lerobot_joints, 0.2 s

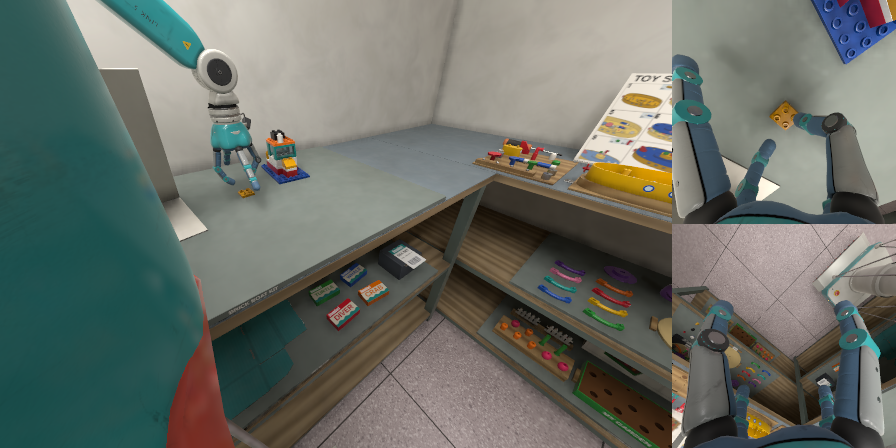R joints 72 73 -47 98 -83 107 133, 455 -360 299, 0 0 -100, 1 100 0, 126, tips 0 -73 123, 72 0 123, 0 72 123, -72 0 123. L joints 47 109 -88 103 -78 46 1, 270 617 58, 0 1 -100, 100 3 0, 32, tips 0 23 123, 96 0 109, 0 -22 123, -94 0 110. Torso joints 464. Base. Head 52 34. Camera 131 69 275, 51 65 -57, 78 -62 0
{"right_j1.pos": 72.2, "right_j2.pos": 72.8, "right_j3.pos": -46.8, "right_j4.pos": 98.5, "right_j5.pos": -83.2, "right_j6.pos": 107.4, "right_j7.pos": 133.4, "right_grip.pos": 100, "right_thumb_x.pos": 0.0, "right_thumb_y.pos": -72.6, "right_thumb_z.pos": 123.2, "right_index_x.pos": 72.4, "right_index_y.pos": 0.0, "right_index_z.pos": 123.3, "right_middle_x.pos": 0.0, "right_middle_y.pos": 72.5, "right_middle_z.pos": 123.2, "right_ring_x.pos": -72.5, "right_ring_y.pos": 0.0, "right_ring_z.pos": 123.2, "left_j1.pos": 47.0, "left_j2.pos": 108.7, "left_j3.pos": -88.5, "left_j4.pos": 102.5, "left_j5.pos": -77.5, "left_j6.pos": 46.1, "left_j7.pos": 1.3, "left_grip.pos": 25, "left_thumb_x.pos": 0.0, "left_thumb_y.pos": 22.8, "left_thumb_z.pos": 123.0, "left_index_x.pos": 95.7, "left_index_y.pos": 0.0, "left_index_z.pos": 108.7, "left_middle_x.pos": 0.0, "left_middle_y.pos": -22.4, "left_middle_z.pos": 123.0, "left_ring_x.pos": -94.2, "left_ring_y.pos": 0.0, "left_ring_z.pos": 110.4, "t1.pos": 463.8, "forward.pos": 0.0, "left.pos": 0.0, "turn_left.pos": 0.0, "pan.pos": 51.6, "tilt.pos": 34.5}

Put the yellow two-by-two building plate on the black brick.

{"right_j1.pos": 72.2, "right_j2.pos": 72.7, "right_j3.pos": -46.9, "right_j4.pos": 98.5, "right_j5.pos": -83.3, "right_j6.pos": 107.4, "right_j7.pos": 133.4, "right_grip.pos": 100, "right_thumb_x.pos": 0.0, "right_thumb_y.pos": -72.5, "right_thumb_z.pos": 123.2, "right_index_x.pos": 72.3, "right_index_y.pos": 0.0, "right_index_z.pos": 123.3, "right_middle_x.pos": 0.0, "right_middle_y.pos": 72.3, "right_middle_z.pos": 123.3, "right_ring_x.pos": -72.3, "right_ring_y.pos": 0.0, "right_ring_z.pos": 123.3, "left_j1.pos": 45.8, "left_j2.pos": 106.4, "left_j3.pos": -89.1, "left_j4.pos": 101.0, "left_j5.pos": -78.4, "left_j6.pos": 44.1, "left_j7.pos": 1.9, "left_grip.pos": 25, "left_thumb_x.pos": 0.0, "left_thumb_y.pos": 23.0, "left_thumb_z.pos": 122.9, "left_index_x.pos": 95.4, "left_index_y.pos": 0.0, "left_index_z.pos": 109.1, "left_middle_x.pos": 0.0, "left_middle_y.pos": -22.5, "left_middle_z.pos": 122.9, "left_ring_x.pos": -96.8, "left_ring_y.pos": 0.0, "left_ring_z.pos": 108.0, "t1.pos": 463.8, "forward.pos": -0.2, "left.pos": 0.0, "turn_left.pos": 0.0, "pan.pos": 51.5, "tilt.pos": 34.5}
